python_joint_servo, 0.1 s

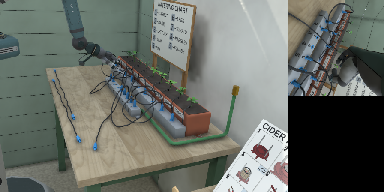R joints 38 48 120 -50 -72, 501 -380 987, 13 -83 -54, 98 20 -6, 9, tips 17 30 106, 17 65 108, 6 44 74. Torso joints 771. Base. Camera -662 -1162 1427, 81 43 -39, 49 -87 6
arm.servo_j([0.665, 0.833, 2.098, -0.874, -1.258])
arm.gripper.move(0.009)
arm.move_thumb(0.017, 0.030, 0.106)
arm.move_index(0.017, 0.065, 0.108)
arm.move_middle(0.006, 0.044, 0.074)
torso.move(0.771)
base.move(0.000, 0.000, 0.000)

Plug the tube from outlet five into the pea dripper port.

arm.servo_j([0.686, 0.783, 2.130, -0.849, -1.251])
